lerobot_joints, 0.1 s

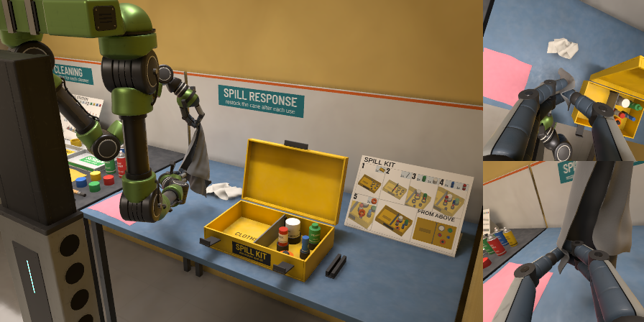R joints -23 -10 86 102 -39 -10, 536 44 1019, 92 36 -14, 35 -93 -7, 0, tips 0 -6 146, 12 4 148, -12 6 147. L joints -21 24 113 25 -93 130, 596 -7 1232, 35 0 -94, 24 -97 9, 0, tips 0 5 145, 12 -3 147, -12 -1 147. Torso joints 797. Base. Camera -700 -1067 1736, 78 50 -38, 54 -84 -1
{"right_j1.pos": -23.4, "right_j2.pos": -9.6, "right_j3.pos": 85.8, "right_j4.pos": 102.5, "right_j5.pos": -38.9, "right_j6.pos": -10.1, "right_grip.pos": 0, "right_thumb_x.pos": 0.0, "right_thumb_y.pos": -5.5, "right_thumb_z.pos": 146.1, "right_index_x.pos": 11.5, "right_index_y.pos": 3.6, "right_index_z.pos": 147.8, "right_middle_x.pos": -11.5, "right_middle_y.pos": 6.1, "right_middle_z.pos": 147.0, "left_j1.pos": -20.9, "left_j2.pos": 23.7, "left_j3.pos": 113.2, "left_j4.pos": 25.3, "left_j5.pos": -93.4, "left_j6.pos": 130.0, "left_grip.pos": 0, "left_thumb_x.pos": 0.0, "left_thumb_y.pos": 4.8, "left_thumb_z.pos": 144.8, "left_index_x.pos": 11.5, "left_index_y.pos": -2.7, "left_index_z.pos": 147.4, "left_middle_x.pos": -11.5, "left_middle_y.pos": -1.3, "left_middle_z.pos": 146.7, "t1.pos": 797.5, "forward.pos": 0.0, "left.pos": 0.0, "turn_left.pos": 0.0}

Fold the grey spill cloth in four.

{"right_j1.pos": -28.6, "right_j2.pos": -16.8, "right_j3.pos": 101.0, "right_j4.pos": 77.5, "right_j5.pos": -31.8, "right_j6.pos": 17.8, "right_grip.pos": 0, "right_thumb_x.pos": 0.0, "right_thumb_y.pos": 18.4, "right_thumb_z.pos": 132.0, "right_index_x.pos": 11.5, "right_index_y.pos": -16.3, "right_index_z.pos": 136.9, "right_middle_x.pos": -11.5, "right_middle_y.pos": -11.5, "right_middle_z.pos": 137.7, "left_j1.pos": -21.0, "left_j2.pos": 24.7, "left_j3.pos": 108.0, "left_j4.pos": 25.7, "left_j5.pos": -90.5, "left_j6.pos": 129.3, "left_grip.pos": 0, "left_thumb_x.pos": 0.0, "left_thumb_y.pos": -14.7, "left_thumb_z.pos": 134.1, "left_index_x.pos": 11.5, "left_index_y.pos": 14.8, "left_index_z.pos": 138.3, "left_middle_x.pos": -11.5, "left_middle_y.pos": 15.8, "left_middle_z.pos": 137.8, "t1.pos": 797.5, "forward.pos": 0.1, "left.pos": 0.1, "turn_left.pos": 0.0}
